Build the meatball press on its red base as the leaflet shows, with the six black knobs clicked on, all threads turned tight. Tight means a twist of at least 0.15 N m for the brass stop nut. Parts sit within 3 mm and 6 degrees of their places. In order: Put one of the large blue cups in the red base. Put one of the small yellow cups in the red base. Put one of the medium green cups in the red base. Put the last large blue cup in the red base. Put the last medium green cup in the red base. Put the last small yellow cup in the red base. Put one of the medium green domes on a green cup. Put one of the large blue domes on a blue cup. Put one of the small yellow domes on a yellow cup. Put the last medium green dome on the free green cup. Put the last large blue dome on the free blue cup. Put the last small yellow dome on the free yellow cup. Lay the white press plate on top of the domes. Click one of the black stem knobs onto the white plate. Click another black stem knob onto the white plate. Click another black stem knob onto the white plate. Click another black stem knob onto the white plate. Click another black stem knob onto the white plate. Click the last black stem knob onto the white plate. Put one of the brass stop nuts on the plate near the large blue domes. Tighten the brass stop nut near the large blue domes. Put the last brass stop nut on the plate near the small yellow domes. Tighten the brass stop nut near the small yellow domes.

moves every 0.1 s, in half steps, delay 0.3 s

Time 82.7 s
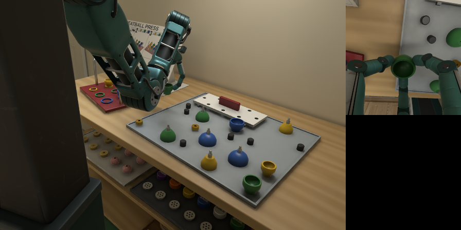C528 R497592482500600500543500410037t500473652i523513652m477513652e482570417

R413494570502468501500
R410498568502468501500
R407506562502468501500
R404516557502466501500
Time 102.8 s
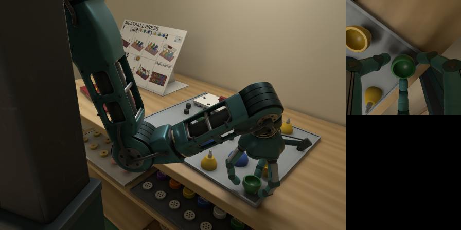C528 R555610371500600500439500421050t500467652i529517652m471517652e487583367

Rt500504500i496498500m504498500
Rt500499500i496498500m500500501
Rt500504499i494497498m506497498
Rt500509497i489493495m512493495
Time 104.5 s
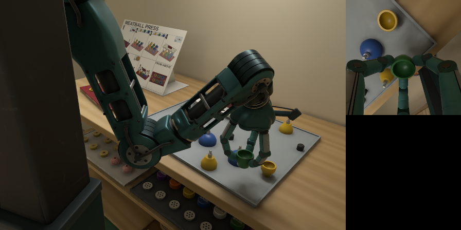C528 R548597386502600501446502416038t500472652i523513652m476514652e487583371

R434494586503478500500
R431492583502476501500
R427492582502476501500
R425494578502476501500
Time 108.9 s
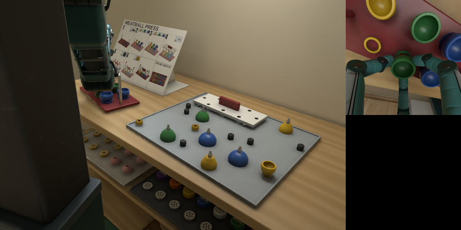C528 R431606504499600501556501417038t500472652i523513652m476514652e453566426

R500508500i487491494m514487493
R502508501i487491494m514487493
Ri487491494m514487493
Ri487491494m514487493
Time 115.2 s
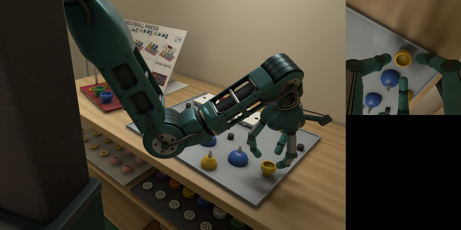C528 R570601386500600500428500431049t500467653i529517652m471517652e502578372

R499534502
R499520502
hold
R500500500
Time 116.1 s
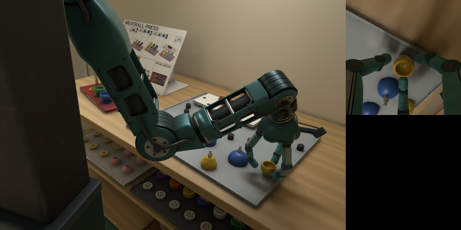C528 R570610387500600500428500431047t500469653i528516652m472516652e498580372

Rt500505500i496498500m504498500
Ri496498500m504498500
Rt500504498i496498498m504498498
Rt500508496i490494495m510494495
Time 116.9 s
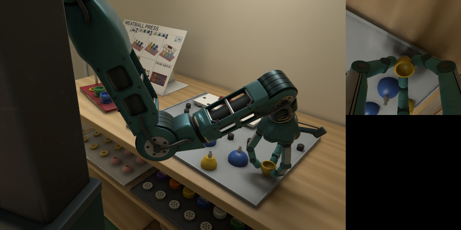C528 R570610387500600500428500431032t500477652i522513652m478513652e498580372

R500478500t500512495
R497456503
R488440516500496500500
R476438537500490500500
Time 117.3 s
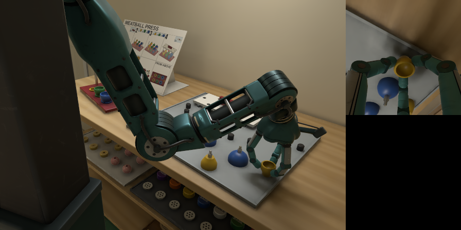C528 R570608387500600500428500431032t500478652i522513652m478513652e498580372

R461444561500484500500
R446454578500478500500
R439464587500476500500
R434472589500476500500
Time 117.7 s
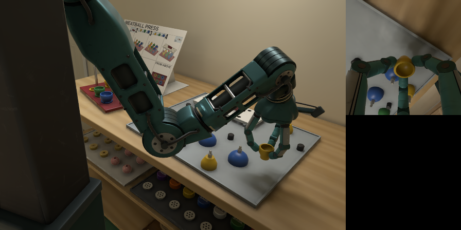C528 R565596394501600500433501426032t500478652i522513652m478513652e501578375

R433480587503476500500
R431484586503476500500
R429486586502478501500
R426488587502478501500
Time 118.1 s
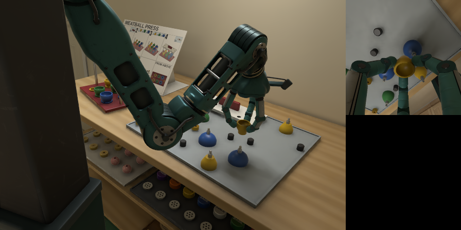C528 R552590412502600500447501415032t500478652i522513652m478513652e497579382

R424490582502478501500
R423492581502476501500
R423492581502476501500
R423490581503476500500
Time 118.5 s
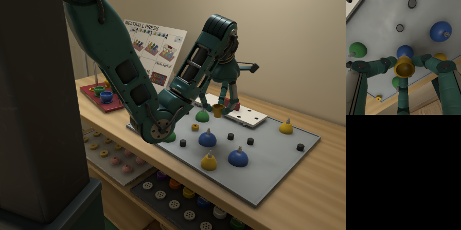C528 R536587430502600501462502408032t500478652i522513652m478513652e492580390

R421488580501476498500
R421488580500474500500
R421486580502474501500
R424486580502476501500
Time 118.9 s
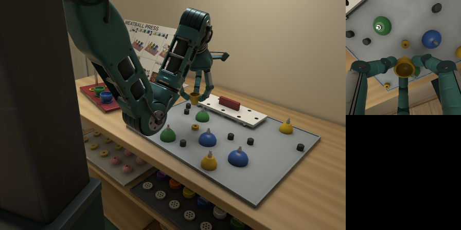C528 R520585447502600502478503402032t500478652i522513652m478513652e487579398

R425484581500478500500
R425482581499478502500
R424482582500478503500
R424482582502478501500
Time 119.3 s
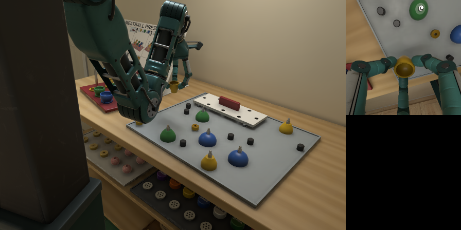C528 R503582464502600502496502400032t500478652i522513652m478513652e483576408

R424482580500478500500
R421484577500478500500
R415488572502478501500
R408494564502476501500
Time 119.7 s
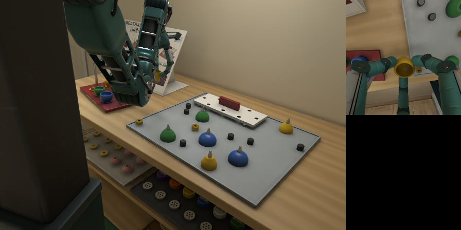C528 R487578482501600501512501401032t500478652i522513652m478513652e477569421

R402500553502476501500
R397508541502476501500
R395516531503476500500
R394524525501476498500
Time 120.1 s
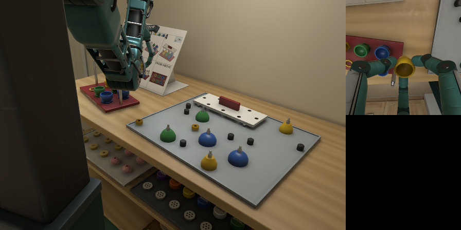C528 R468577495501600501529500404032t500478652i522513652m478513652e469564429

R395530524501476498500
R400538528502478501500
R405546537500480503500
R413550546500482503500
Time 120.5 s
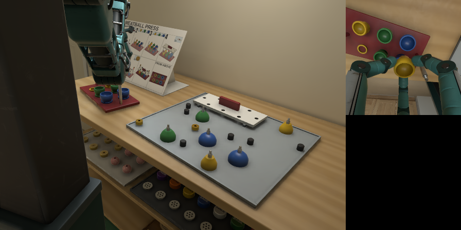C528 R446582501502600501545500411032t500478652i522513652m478513652e458562431

R425556554500484503500
R436560559499486502500
R457554544499490502500
R475542529502494501500
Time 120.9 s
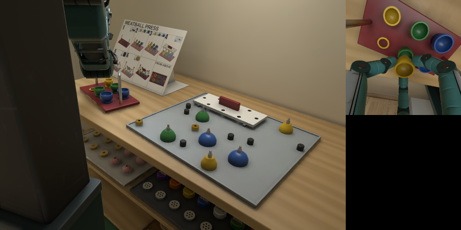C528 R427592511501600500557500418032t500478652i522513652m478513652e450556435

R493524515
hold
hold
hold
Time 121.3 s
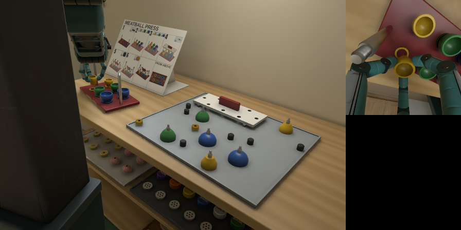C528 R420601517501600499562499421032t500478652i522513652m478513652e446549440

R499508502
R499514502
R499518502
R500516503499500502500
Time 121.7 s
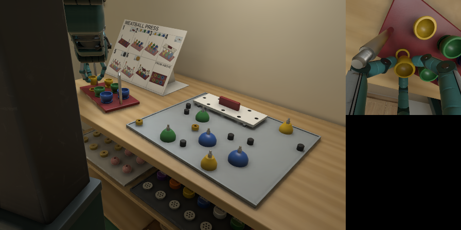C528 R420602518500600500561500421032t500478652i522513652m478513652e447549440

R499514502
R500510503
R500510500
R500508500
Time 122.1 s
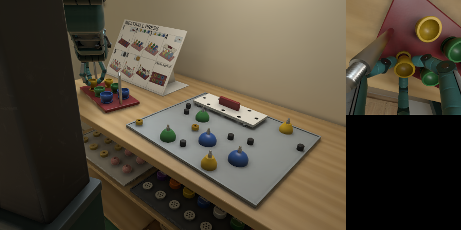C528 R420605518500600499561499421032t500478652i522513652m478513652e447548441

R500510500
R500508500
R500506500
hold
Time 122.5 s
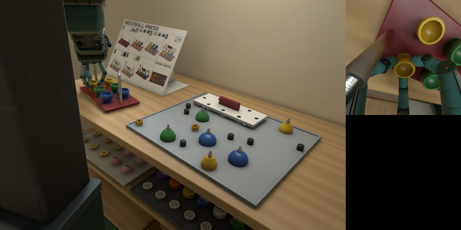C528 R420607518500600499561500421032t500478652i522513651m478513652e447548441

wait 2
Rt500506498i492495497m508496497
Rt500501500i499500500m501500500
Rt500499500i501500500m499500500
Rt500499500i501501500m499501500
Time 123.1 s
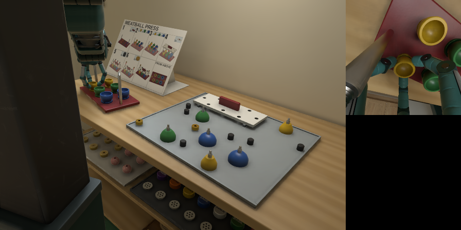C528 R420608518500600499561500421032t500477652i522513652m478513652e447548441

Rt500498500i501501500m499501500
Rt500498500i502501500m498501500
Rt500493500i504503500m496503500
hold
Ri502501500m498501500
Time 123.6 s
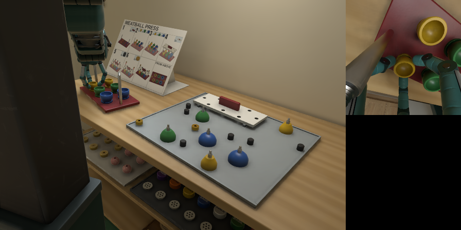C528 R420608518500600499561500421037t500475653i524514652m476514652e447548441

hold
R500488500
R500468500
R505446491
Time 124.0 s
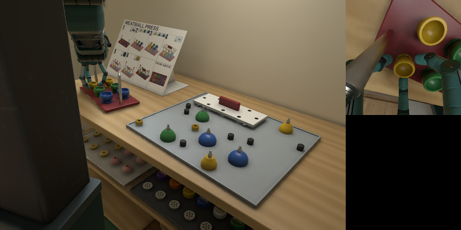C528 R420608518500600499561500421047t500468653i528516652m473516652e447548441

R512432476501502498500
R526428457501504498500t500506500i496498500m504498500
R541430440501508498500t500512500i491495500m509495500
R558436436501510498500t500512500i490494500m510494500
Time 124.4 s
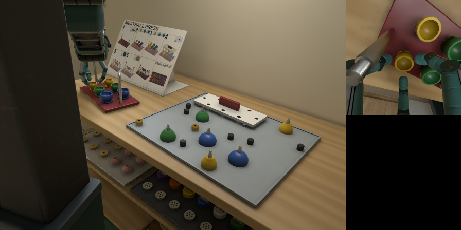C528 R420600517500600500561500421047t500468653i528516652m473516652e447551439

R571444439501512498500t500506500i491495500m509495500
R579450444500516500500t500504500i496498500m504498500
R584456448499518502500t500502499
R590464448499518502500t500507497i494497497m506497497
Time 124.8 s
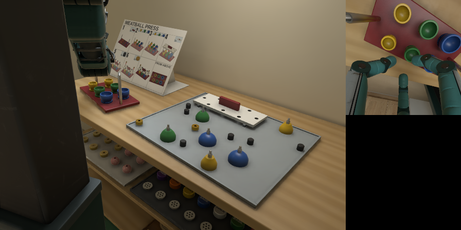C528 R430586505500600503557502418026t500480653i519511652m481511652e452560432

R591472443500518500500t500502499i498499499m502499499
R589482439500518500500t500504499i494497498m506497498
R587494432500518500500t500506498i492495496m508495496
R584508430500518500500t500507497i491495495m509495495
